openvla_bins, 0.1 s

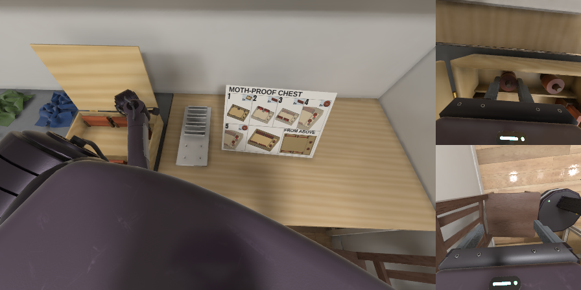R 530 639 395, 0 48 87, -100 -4 2, 110. L -331 -61 847, 0 49 87, -4 87 -49, 36. Base. Head 27 61. Camera 1569, 0 -49 -87

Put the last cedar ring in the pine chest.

128 128 128 128 128 128 255 128 128 128 128 128 128 110 128 128 128 128 128
